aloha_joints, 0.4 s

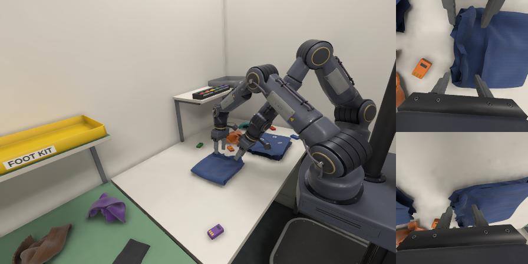R joints -59 58 -26 106 -33 9 75, 457 79 51, 44 12 -89, -2 99 12, 46. L joints -26 63 -21 68 -9 58 22, 578 81 50, 0 12 -99, -3 99 12, 59. Torso joints 432. Base. Camera 36 784 563, 65 -65 -41, -73 -67 -9
[-0.459, 1.108, -0.358, 1.192, -0.155, 1.009, 0.390, 0.54, -1.027, 1.020, -0.458, 1.857, -0.580, 0.156, 1.301, 0.42, 0.432, 0.000, 0.000, 0.000]

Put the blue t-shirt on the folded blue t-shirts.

[-0.457, 1.123, -0.354, 1.225, -0.152, 0.958, 0.399, 0.61, -1.080, 1.095, -0.512, 1.854, -0.562, 0.086, 1.342, 0.45, 0.432, 0.000, 0.000, 0.000]
